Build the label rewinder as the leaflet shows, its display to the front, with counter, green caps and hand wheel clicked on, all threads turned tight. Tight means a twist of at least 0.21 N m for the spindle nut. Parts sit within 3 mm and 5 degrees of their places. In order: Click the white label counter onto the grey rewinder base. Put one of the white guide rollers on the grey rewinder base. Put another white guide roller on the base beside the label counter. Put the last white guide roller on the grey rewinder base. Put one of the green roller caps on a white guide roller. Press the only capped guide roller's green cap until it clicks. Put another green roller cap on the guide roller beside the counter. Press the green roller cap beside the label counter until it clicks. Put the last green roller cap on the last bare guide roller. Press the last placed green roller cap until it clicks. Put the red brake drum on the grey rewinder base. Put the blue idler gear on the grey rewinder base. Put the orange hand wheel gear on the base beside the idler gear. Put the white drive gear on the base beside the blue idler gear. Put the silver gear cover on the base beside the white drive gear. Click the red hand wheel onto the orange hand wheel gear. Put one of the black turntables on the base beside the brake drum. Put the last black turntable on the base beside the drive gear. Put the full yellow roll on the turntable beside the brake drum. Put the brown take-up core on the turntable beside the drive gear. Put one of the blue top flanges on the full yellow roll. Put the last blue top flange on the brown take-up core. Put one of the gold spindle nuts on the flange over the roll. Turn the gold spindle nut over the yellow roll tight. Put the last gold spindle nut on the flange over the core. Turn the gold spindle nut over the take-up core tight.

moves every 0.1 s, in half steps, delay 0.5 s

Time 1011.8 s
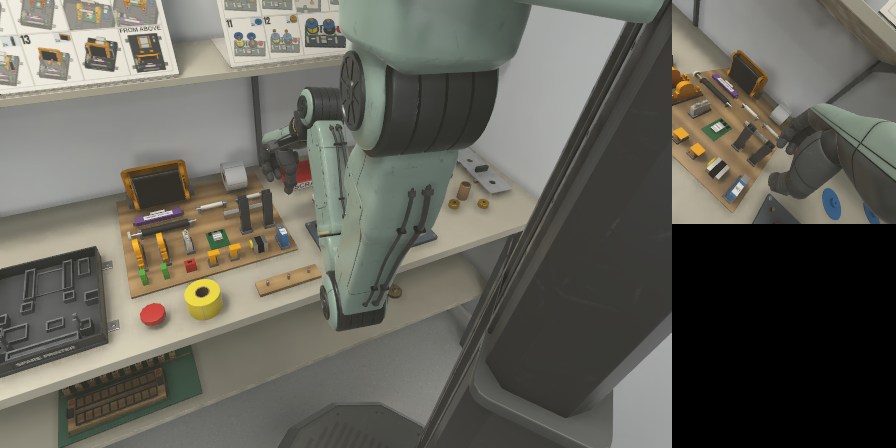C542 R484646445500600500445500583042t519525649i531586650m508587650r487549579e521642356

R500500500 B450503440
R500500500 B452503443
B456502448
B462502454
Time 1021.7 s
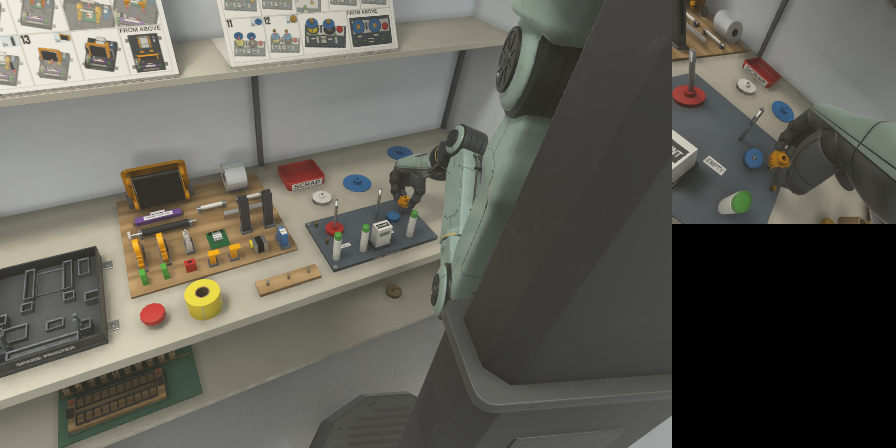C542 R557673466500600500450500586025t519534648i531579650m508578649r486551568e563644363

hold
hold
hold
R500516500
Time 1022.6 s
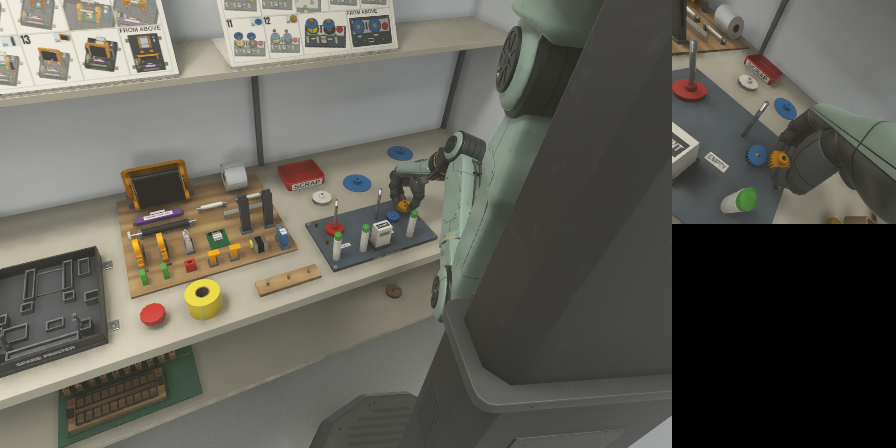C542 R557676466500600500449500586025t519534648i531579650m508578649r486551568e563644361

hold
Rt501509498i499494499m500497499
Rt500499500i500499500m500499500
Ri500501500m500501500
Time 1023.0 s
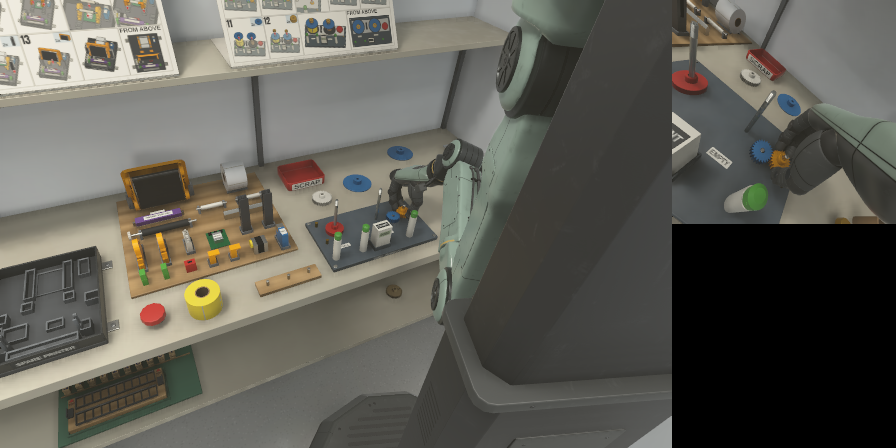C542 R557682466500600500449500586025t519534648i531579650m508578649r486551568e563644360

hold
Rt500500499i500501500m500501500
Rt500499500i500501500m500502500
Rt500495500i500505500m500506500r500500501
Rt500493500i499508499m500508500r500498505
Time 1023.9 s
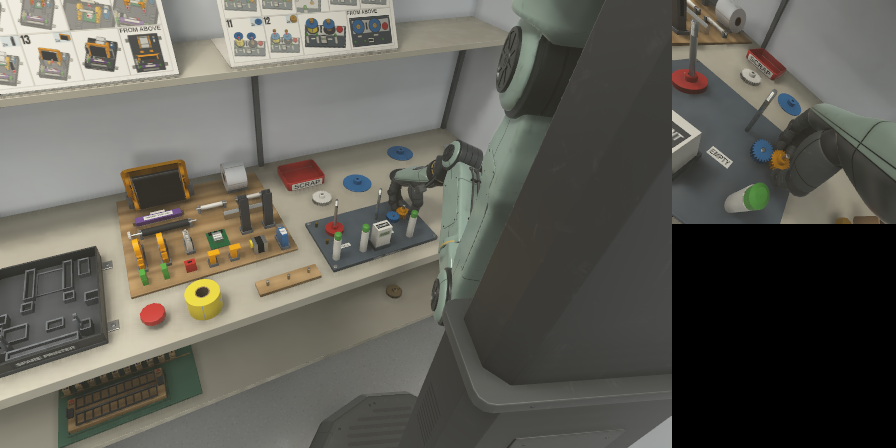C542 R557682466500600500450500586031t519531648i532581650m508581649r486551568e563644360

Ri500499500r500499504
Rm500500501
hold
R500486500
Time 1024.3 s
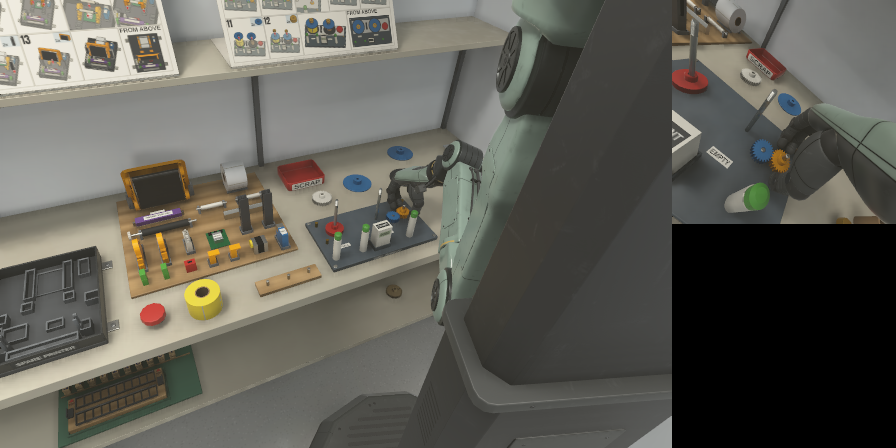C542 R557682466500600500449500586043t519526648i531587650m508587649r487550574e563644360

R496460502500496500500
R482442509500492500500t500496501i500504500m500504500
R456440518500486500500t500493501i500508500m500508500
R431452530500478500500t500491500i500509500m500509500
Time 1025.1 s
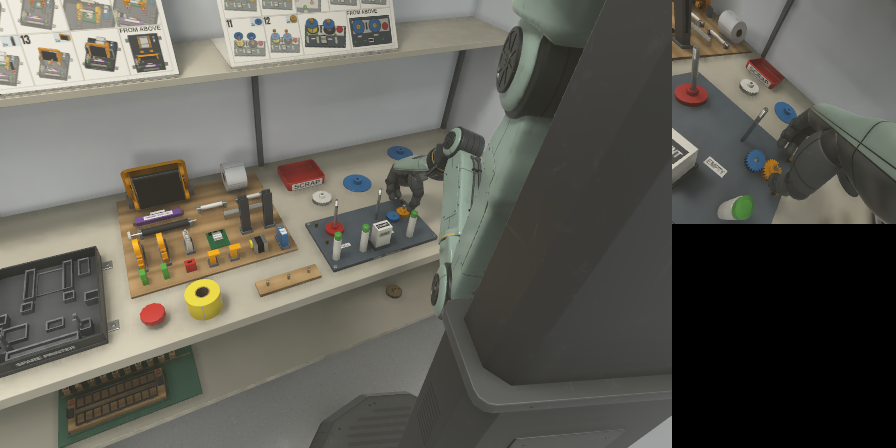C542 R553671468500600501444499583050t520522649i531590650m508590650r487548579e563644366

R393508526502474501500
R396514519502476501500
R402516516501478503500
R422518512501482503500
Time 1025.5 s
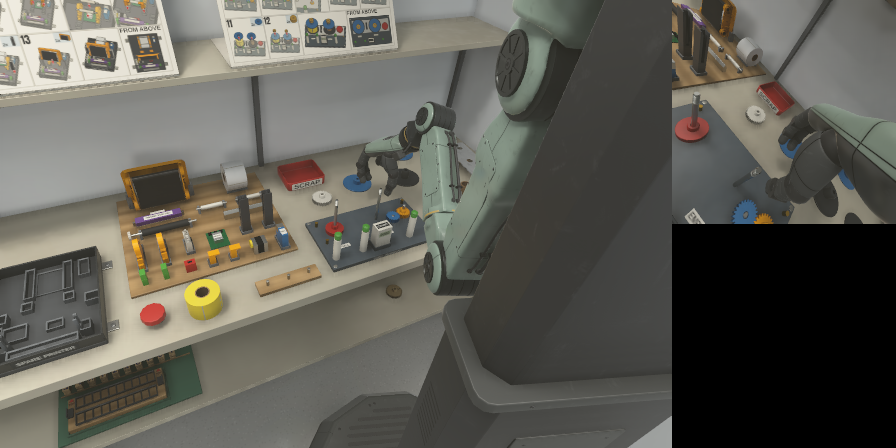C542 R532667477501600499430501571061t519516649i531596650m508596650r487548579e561641380

R447524507501488503500
R472526503501494503500
R490520500502498501500
R500512500
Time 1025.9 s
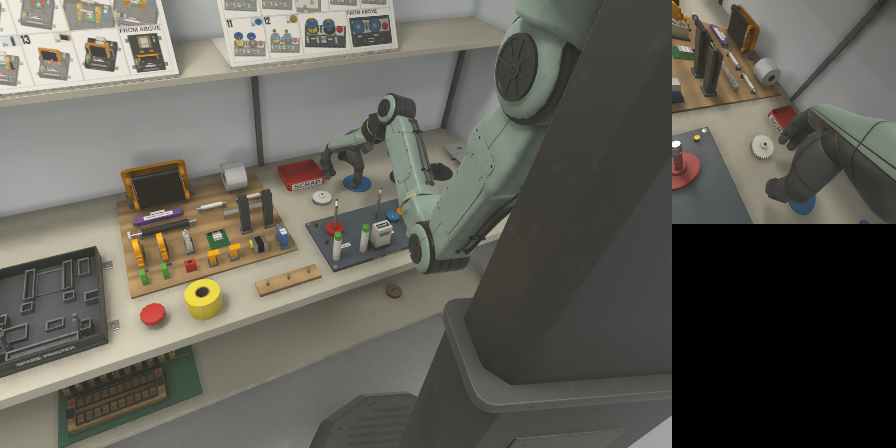C542 R509669482501600499418501557062t519516649i531596650m508596650r487548579e555638390

hold
hold
hold
hold
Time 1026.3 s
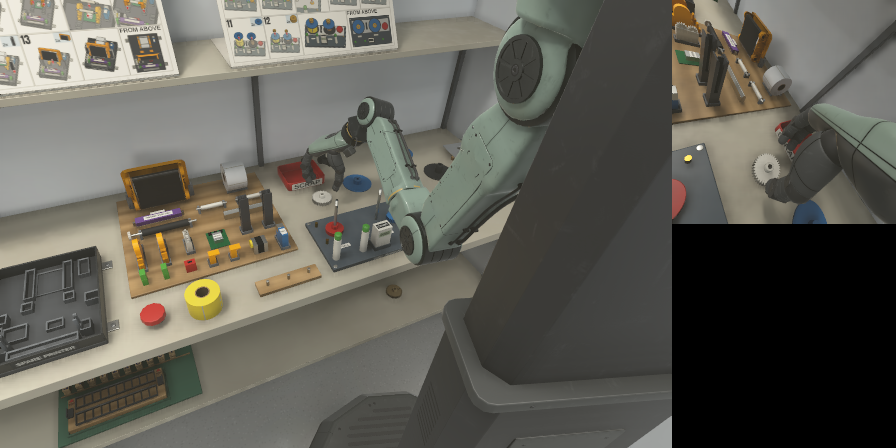C542 R501674483500600499414501552062t519516649i531596650m508596650r487548579e552637392

hold
R499510497
R499522497
R499530497500498500500
R500534500
R500532500
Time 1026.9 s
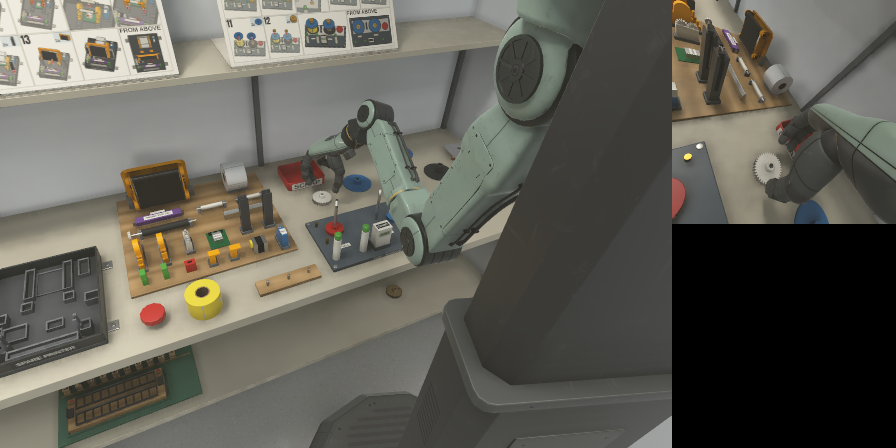C542 R501674483500600500414500552062t519516649i531596650m508596650r487548579e553638392

R500526500t500502500i500498500m500498500
R500518500
R500512500t500502500
hold
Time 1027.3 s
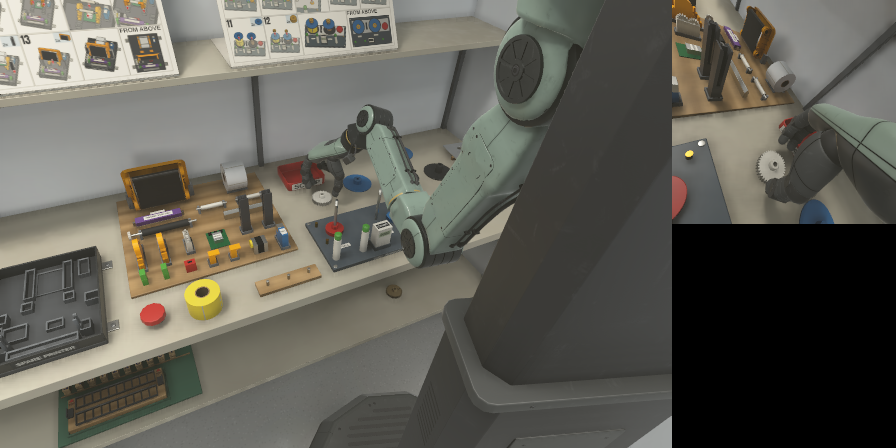C542 R501678483500600500414500551062t519516649i531596650m508596650r487548579e553638391

hold
R500500500t500501500i500498500m500498500
Rt500505500i500495500m500494500
Ri500495500
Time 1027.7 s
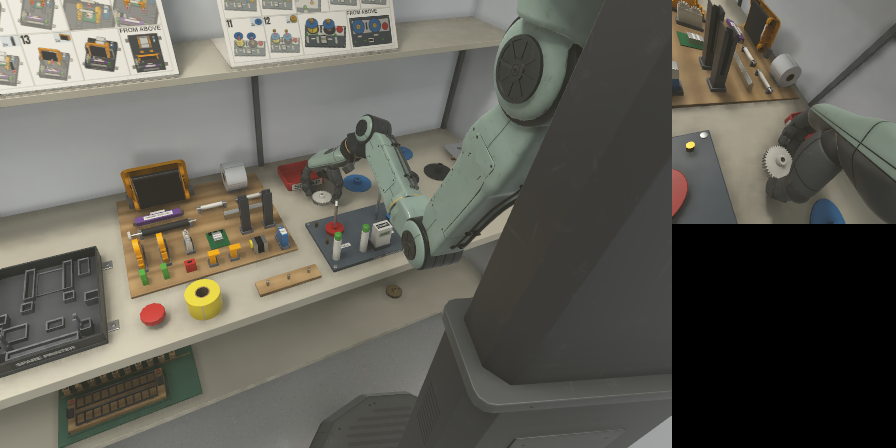C542 R501685483500600500414500551058t520517649i531594650m508595650r487548579e553638390

Rt500504500i500495500m500494500
Rt499500500i500499500m500499499
Rt500507499i500497499m500496498r500500499
Rt501515498i499494499m500493498r500500496
Rt502520497i499492499m500491498
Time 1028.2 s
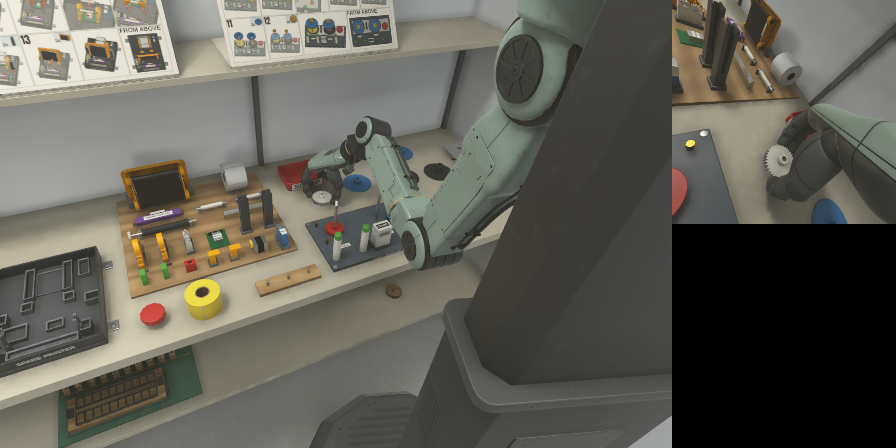C542 R501685483500600500414500551051t520521649i531590650m508590650r487548579e553638390

Ri499492499r500500496
Rt501520496i499490498m499489497r500500497
Rr500500497
Rr500501497
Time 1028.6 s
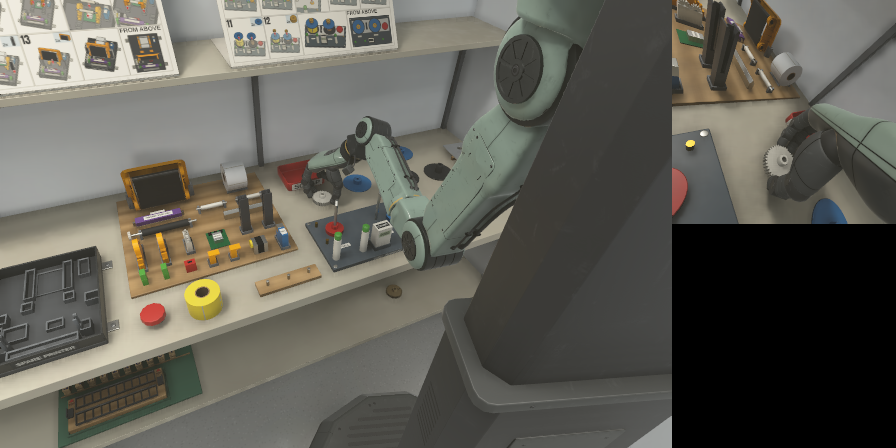C542 R501685483500600500414500551049t519521648i531589650m508589649r487549578e553638390

hold
R501496498r500501497
R507476493500504500500
R519454486500508500500r500501497
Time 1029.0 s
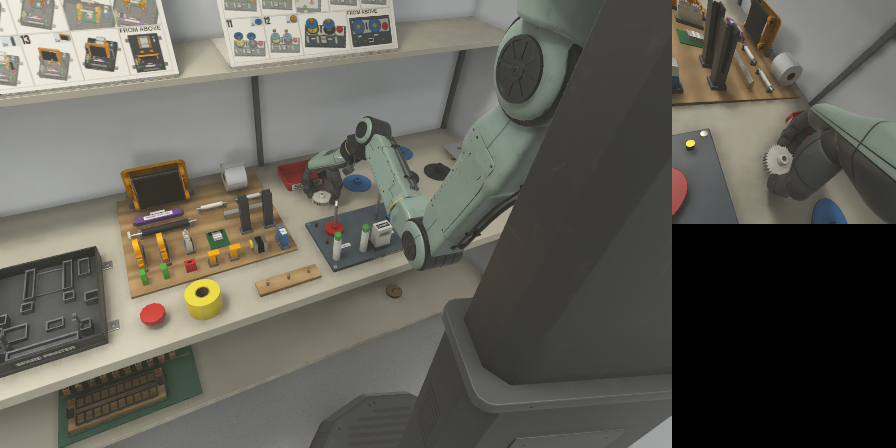C542 R501685483500600500414500551047t520523649i531589650m508589650r487549573e553638390

R537436474500518500500
R555426462500530500500
R566424456500536500500r500501499
R571428456500536500500
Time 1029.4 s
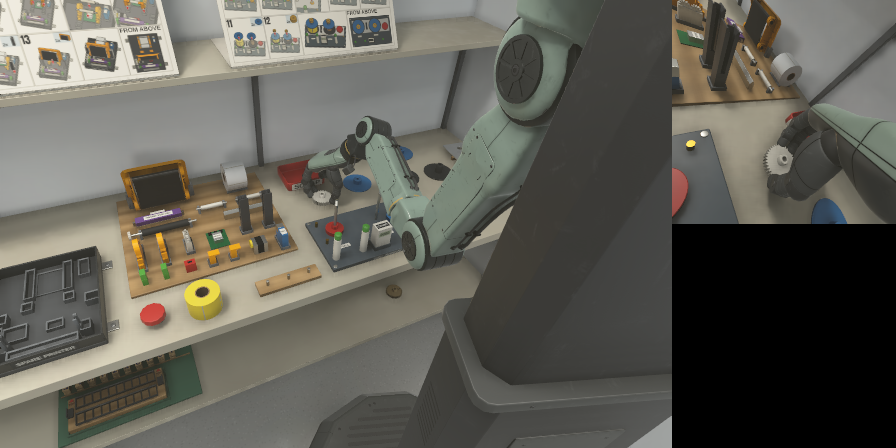C542 R502683482500600500415500552047t520523649i531589650m508588650r487550570e553639389

R574432458497536501500
R577438458497536501500
R577450458498534499500
R570464461497530498500
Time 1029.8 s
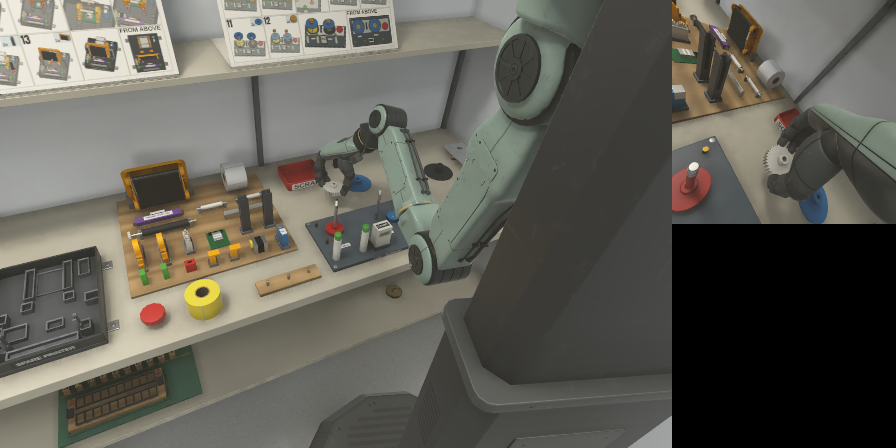C542 R513668475499600501427499568047t520522648i531589650m508588650r487551568e557641379

R556488468497522498500
R541508479498514499500
R521516490499508497500
R507514497
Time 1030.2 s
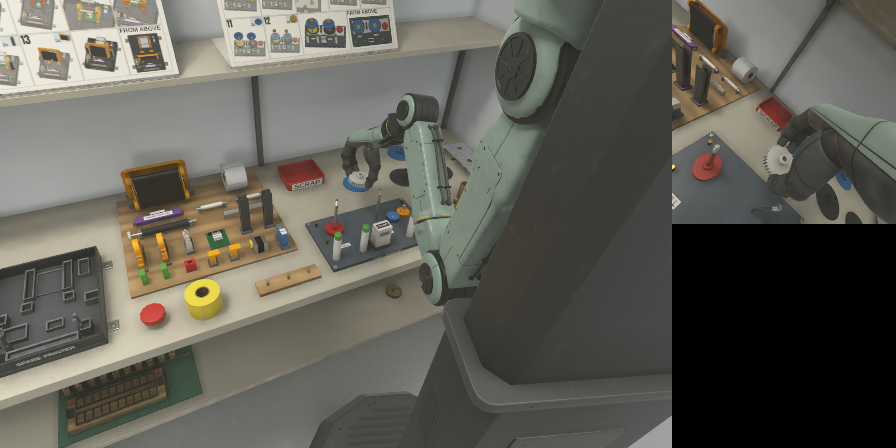C542 R529654465498600501447498585047t520522648i531589650m508588650r487551567e560643370

hold
hold
hold
R500500500
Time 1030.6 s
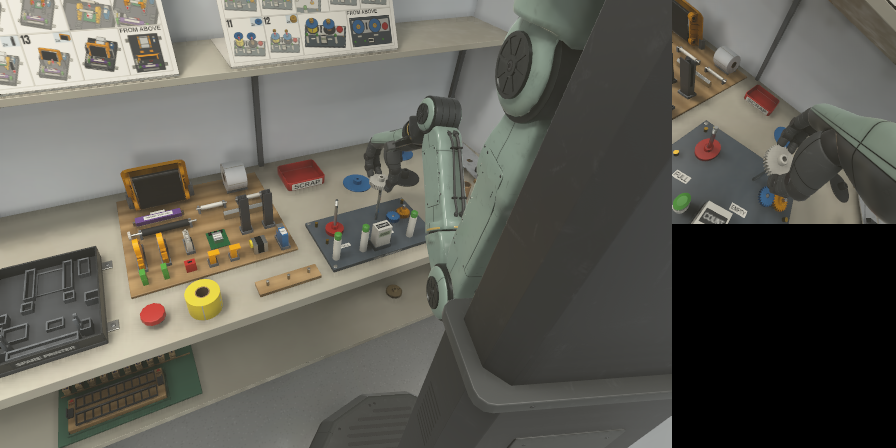C542 R538654460499600501458499591047t520522648i531589650m508588650r487551567e562644363

hold
hold
R499504502
R499508502
R500510500
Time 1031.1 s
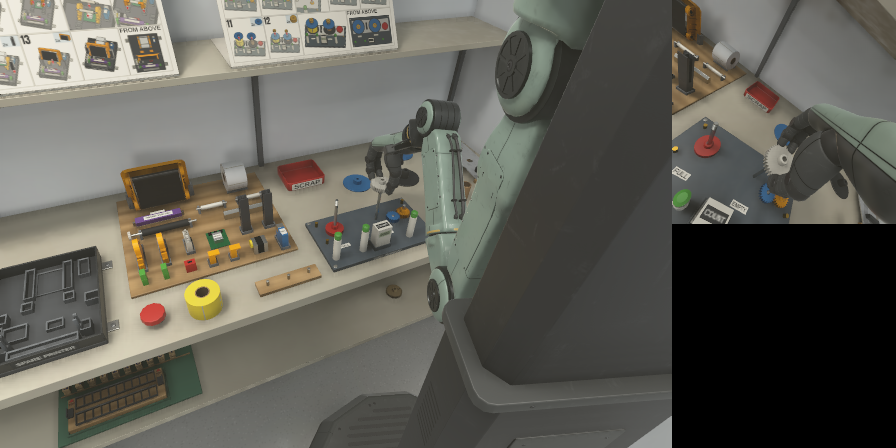C542 R538655460500600500458500591047t520522648i531589650m508588650r487551567e562644363

R500510500
R500512500
R500512500
R500508500
Rt500519497m501490498
hold
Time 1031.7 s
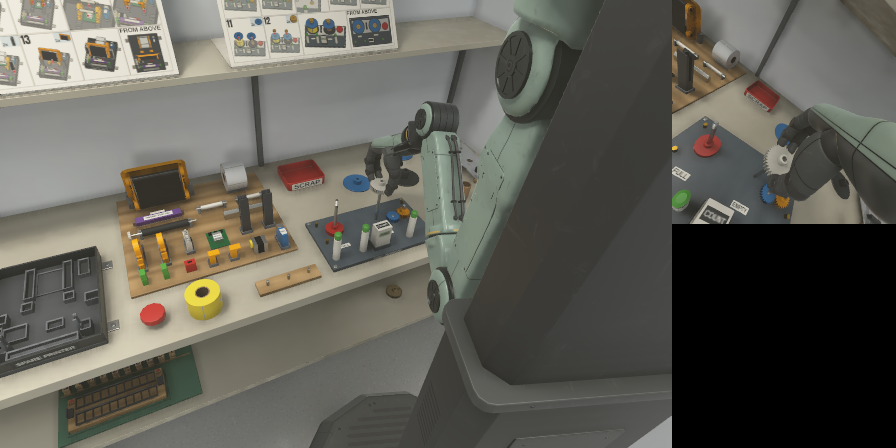C542 R538656461500600500458500591047t520522648i531589650m508588650r487551567e562644362

hold
R500520500
R500542500
R500556500
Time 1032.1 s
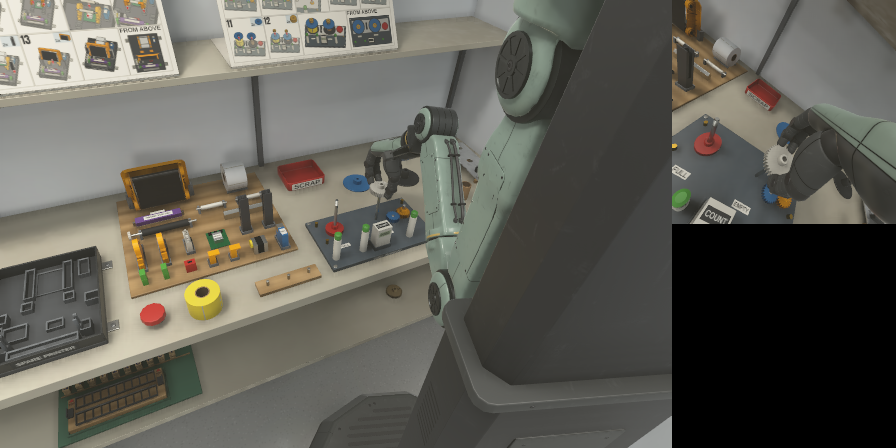C542 R538658461500600500458500591047t520522649i531589650m508588650r487551567e562644361

R500560500
R501560498
R500556500t502520496
R500548500
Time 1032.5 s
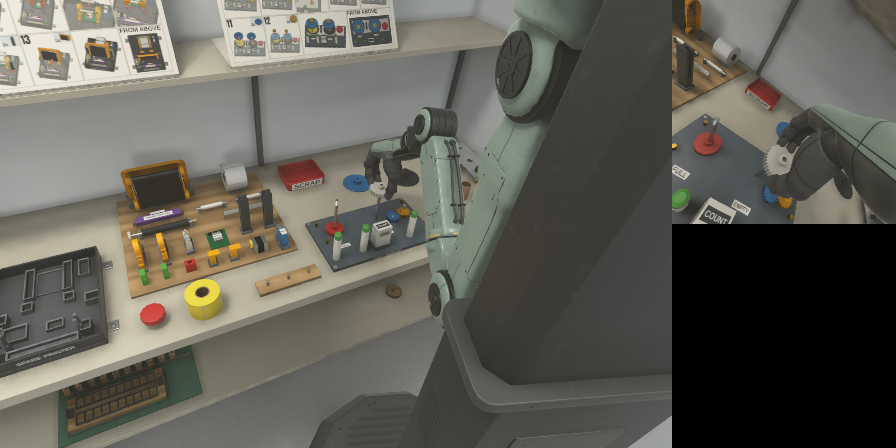C542 R538662461500600500458500591047t519522649i531588650m509588650r487551567e562644358

R500538500
R500524500
R498512499
hold
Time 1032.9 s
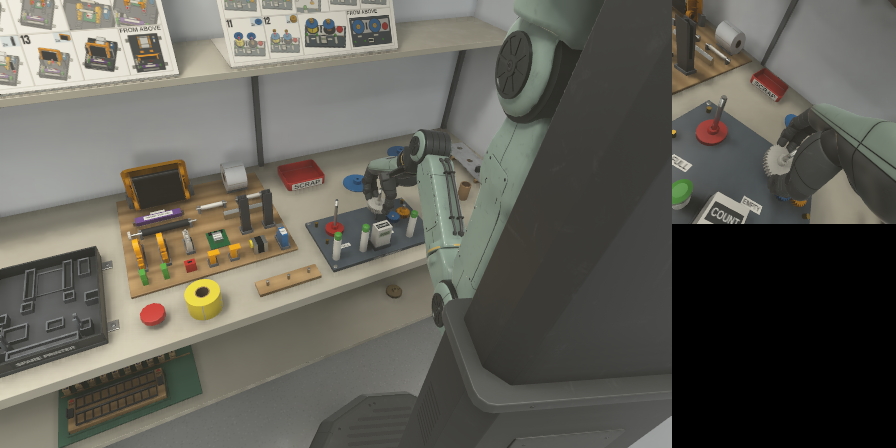C542 R538673461500600500458500591047t519522649i531588650m509588650r487551567e562644354

R500502500
hold
hold
Rt502515498i499493499m499492498
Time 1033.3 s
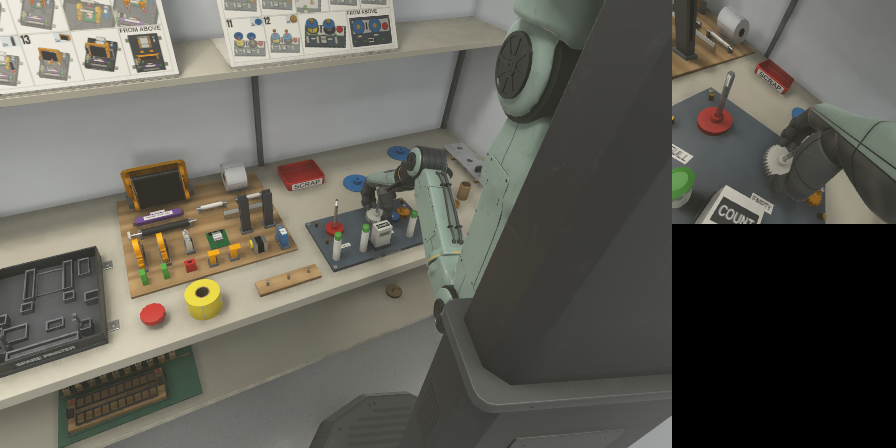C542 R538682461500600500458500591047t519522649i531588650m509588650r487551567e563644352

Rt501505500i500498500m500497500
Rt500499500i500501500m501500500
Rm500501500
Ri500501500m500501500
Rt500499500i500501500m500501500
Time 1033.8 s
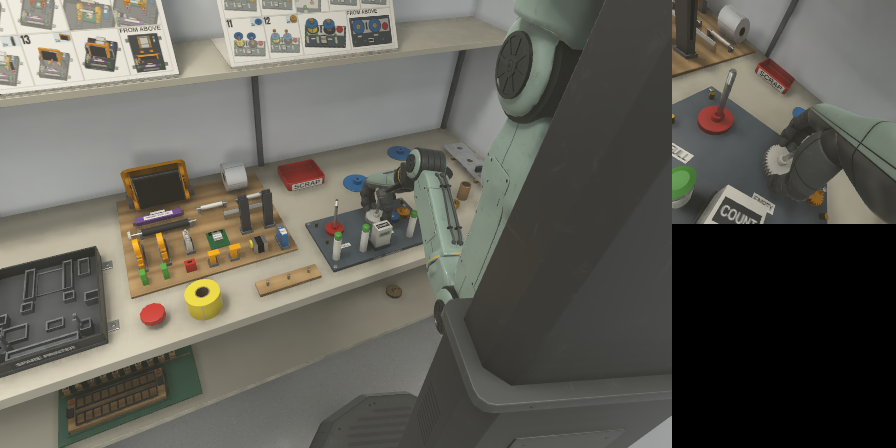C542 R538682461500600500458500591047t519522649i531588650m509589650r487551567e563644352

Rt500498500i500503500m500503500
Rt500494500i500507500m500509500r500499503
Rt500493500m500510500r500499506
Ri500503500m500508499r500499507
Rt500498500m499504499r500499507
Rr500499506
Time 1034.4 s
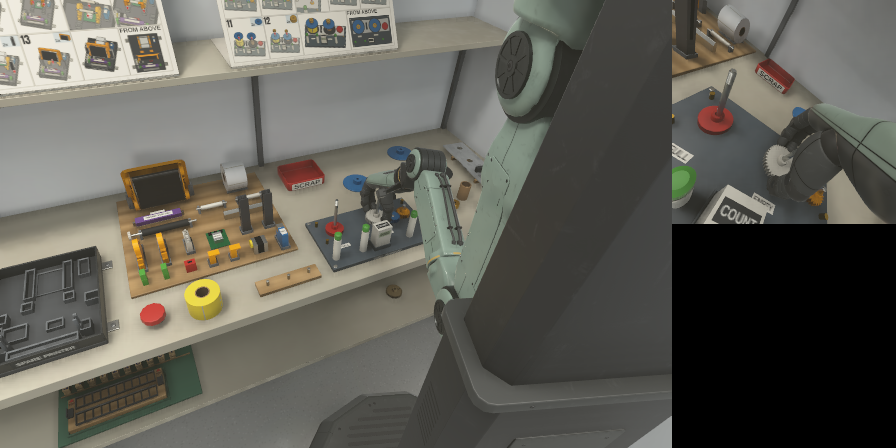C542 R538682461500600500458500591052t519520649i531591650m509590650r487551567e563644351

Rt500501500m500497500r500499504
hold
Rr500499501
R500500500t501502500
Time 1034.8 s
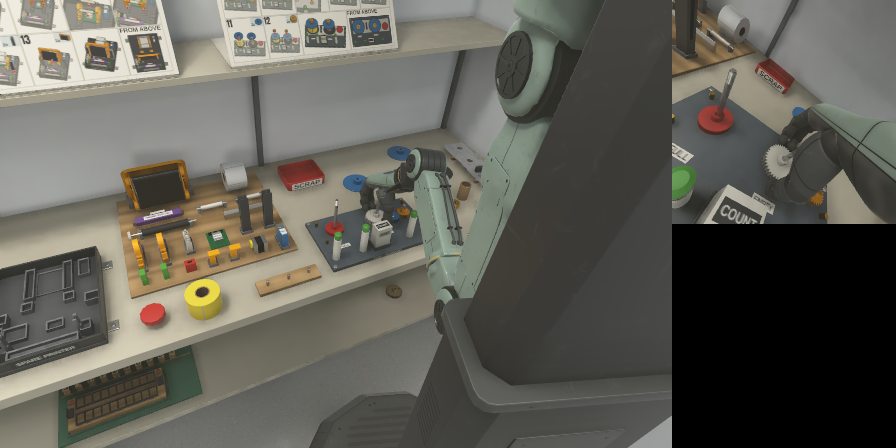C542 R538682461500600500458500591066t519513649i531597650m509600650r487550574e563644351

hold
R502498501
R508484506
R520468513500502500500t500502500i500498500m500499500
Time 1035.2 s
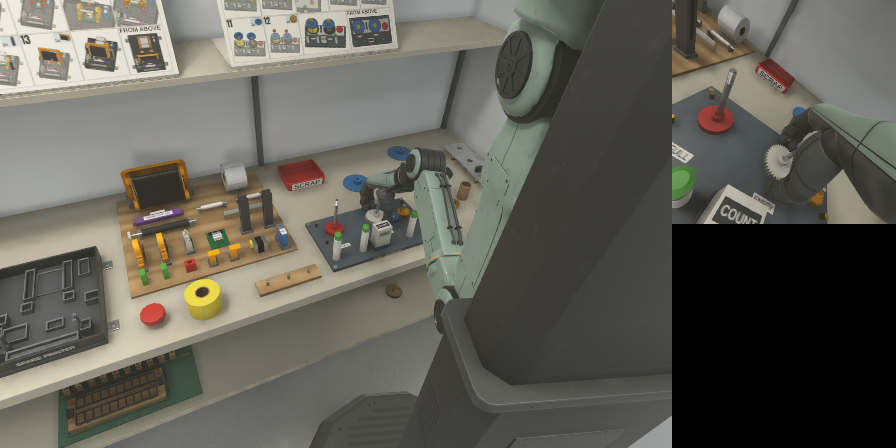C542 R538682461500600500458500591065t519514649i531597650m508598649r487549579e563644352

R544464532t500505500i500495500m500495500
R567466550500504500500t500508500i500492500m500492500
R580470559t500510500i500490500m500490500
R587472561500504500500t500511500i500489500m500489500
R588476562500506500500t499510500i500489500m500489500
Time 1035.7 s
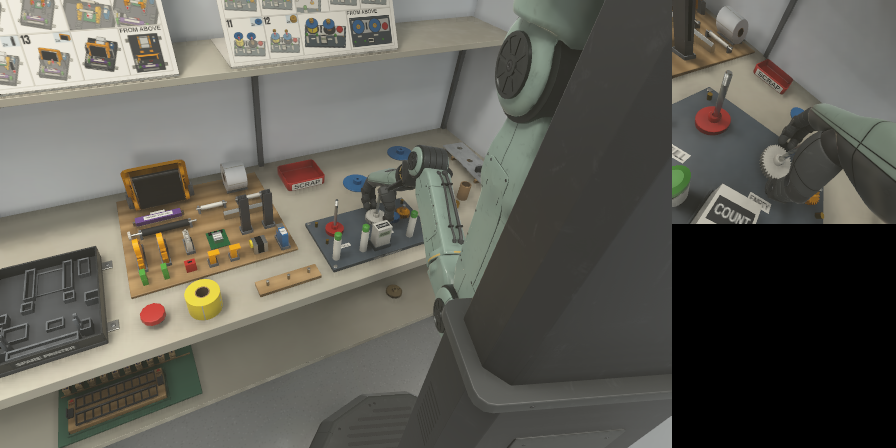C542 R539680461500600500458500591063t520515649i531597650m508598649r487548579e563644352

R588478562500506500500t499509500i500495500m500496500
R587480561499504497500t500503500i499496500m500496500
R588484562499504497500t500499500i499499500m500500501
R588488562500506500500t501504499i499496500m500497500r500500499
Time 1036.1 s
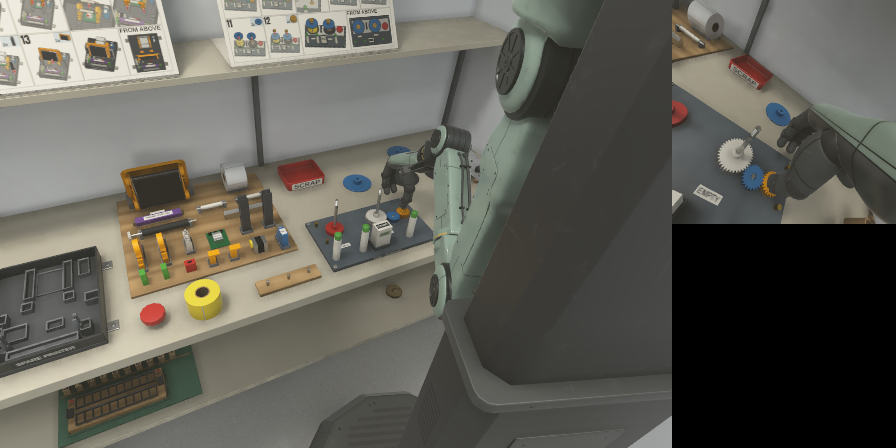C542 R554673472499600500460499592044t520525649i531587650m508588649r487548579e563644363

R588488562t500501500i500499500m500499500r500500501
R588490562501504498500t500503499i500498499m500498499r500500501
R589492561t500500501i501501500m500499500
R589494561
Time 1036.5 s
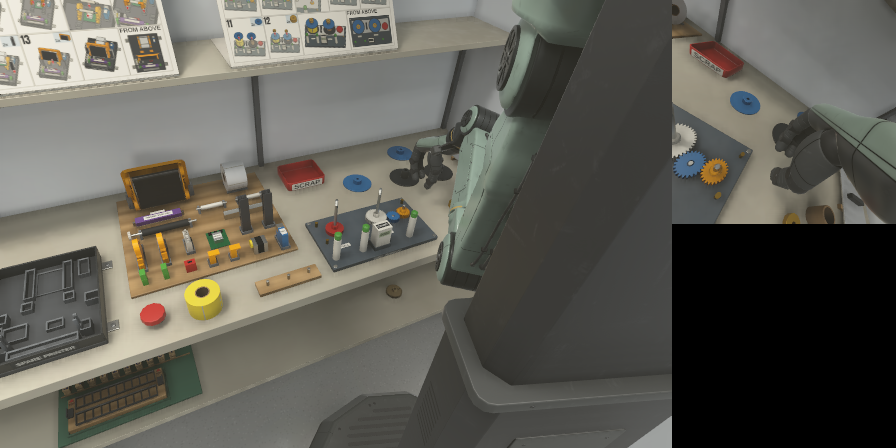C542 R576668488499600500464500593027t519533649i530578650m508580650r487548579e570640384

R591496562
R589498561
R588502560t500500499
R583504556
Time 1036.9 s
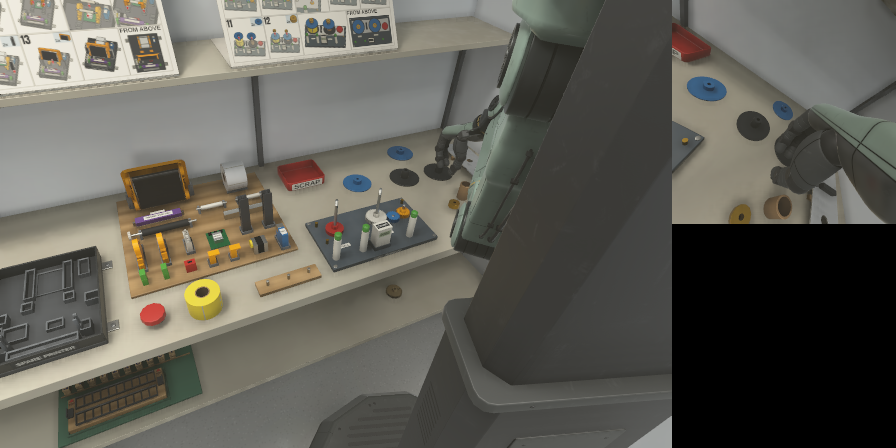C542 R594666500499600499467500594023t520535648i530576649m508578649r487548580e577635395

R571508548
R552516533
R530522520
R513520509
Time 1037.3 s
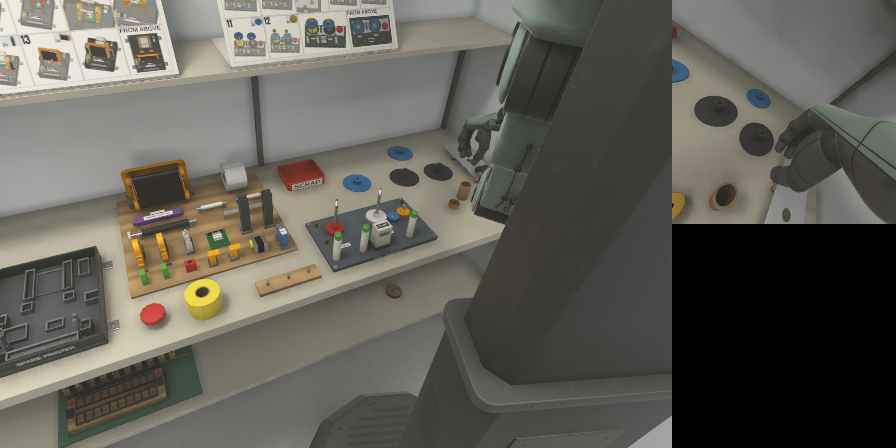C542 R616666515499600499467500594024t520535649i531577650m508578650r487548580e592622413

R502516504
hold
hold
R498500499
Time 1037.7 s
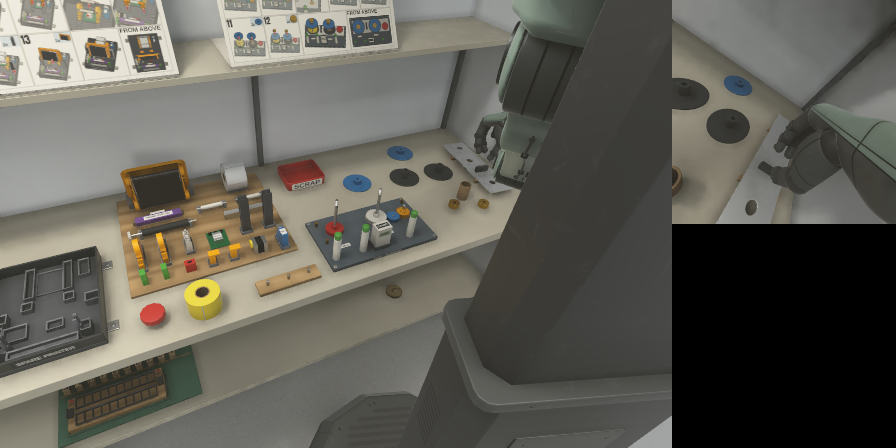C542 R629669523499600499467500594024t520535648i531577650m508578650r487548580e600611422

hold
hold
hold
R498510499
